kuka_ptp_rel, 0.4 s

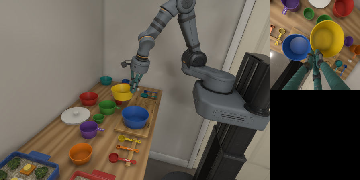R joints 33 -55 18 131 -23 28 137, 494 1 189, 17 -6 -98, 94 -29 17, 8. Torso joints 903. Base. Camera 315 812 608, 18 -88 -45, -97 -24 9

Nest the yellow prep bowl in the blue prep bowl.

PTP_REL {A1 3.01, A2 -23.83, A3 -1.12, A4 5.24, A5 -3.40, A6 -0.55, A7 24.48}
GRIP(0.1)
